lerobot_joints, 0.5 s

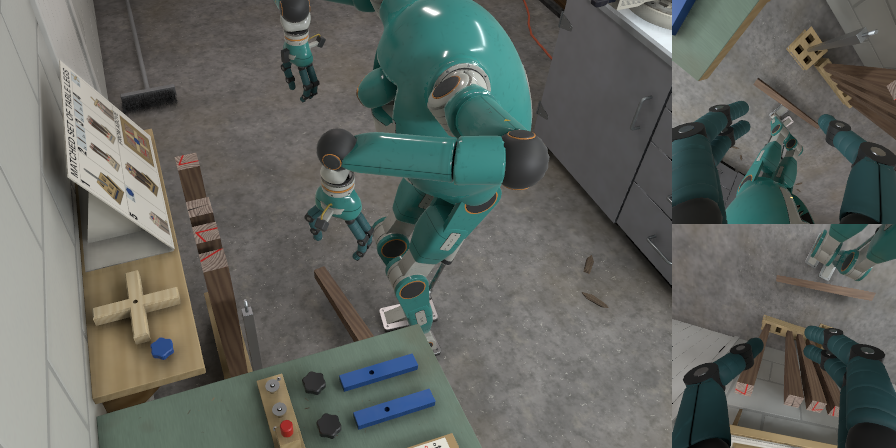R joints 79 65 -47 139 96 -102 -26, 314 -168 970, 1 -1 -100, -45 89 -1, 43, tips 0 -31 145, 12 30 147, -12 29 147. L joints 71 113 -52 121 -71 83 -10, 348 415 1011, 0 0 -100, 76 -65 0, 74, tips 0 46 146, 12 -45 147, -12 -45 147. Torso joints 456. Base. Camera 541 1263 1966, -15 -68 -72, -97 23 -1
{"right_j1.pos": 79.2, "right_j2.pos": 64.7, "right_j3.pos": -47.3, "right_j4.pos": 138.8, "right_j5.pos": 95.9, "right_j6.pos": -101.8, "right_j7.pos": -26.1, "right_grip.pos": 34, "right_thumb_x.pos": 0.0, "right_thumb_y.pos": -30.9, "right_thumb_z.pos": 145.5, "right_index_x.pos": 11.5, "right_index_y.pos": 29.6, "right_index_z.pos": 146.5, "right_middle_x.pos": -11.5, "right_middle_y.pos": 29.1, "right_middle_z.pos": 146.8, "left_j1.pos": 70.7, "left_j2.pos": 112.9, "left_j3.pos": -52.4, "left_j4.pos": 121.1, "left_j5.pos": -70.8, "left_j6.pos": 83.2, "left_j7.pos": -10.4, "left_grip.pos": 59, "left_thumb_x.pos": 0.0, "left_thumb_y.pos": 46.2, "left_thumb_z.pos": 145.7, "left_index_x.pos": 11.5, "left_index_y.pos": -44.9, "left_index_z.pos": 146.5, "left_middle_x.pos": -11.5, "left_middle_y.pos": -44.9, "left_middle_z.pos": 146.5, "t1.pos": 456.0, "forward.pos": 0.0, "left.pos": 0.0, "turn_left.pos": 0.0}

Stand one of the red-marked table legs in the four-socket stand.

{"right_j1.pos": 79.3, "right_j2.pos": 64.4, "right_j3.pos": -47.4, "right_j4.pos": 138.9, "right_j5.pos": 95.9, "right_j6.pos": -101.9, "right_j7.pos": -25.8, "right_grip.pos": 34, "right_thumb_x.pos": 0.0, "right_thumb_y.pos": -31.0, "right_thumb_z.pos": 145.4, "right_index_x.pos": 11.5, "right_index_y.pos": 30.0, "right_index_z.pos": 146.6, "right_middle_x.pos": -11.5, "right_middle_y.pos": 29.5, "right_middle_z.pos": 146.9, "left_j1.pos": 70.6, "left_j2.pos": 113.1, "left_j3.pos": -52.5, "left_j4.pos": 121.1, "left_j5.pos": -70.7, "left_j6.pos": 83.0, "left_j7.pos": -10.6, "left_grip.pos": 59, "left_thumb_x.pos": 0.0, "left_thumb_y.pos": 46.5, "left_thumb_z.pos": 145.7, "left_index_x.pos": 11.5, "left_index_y.pos": -45.2, "left_index_z.pos": 146.5, "left_middle_x.pos": -11.5, "left_middle_y.pos": -45.2, "left_middle_z.pos": 146.5, "t1.pos": 456.0, "forward.pos": 38.1, "left.pos": -59.8, "turn_left.pos": -0.9}
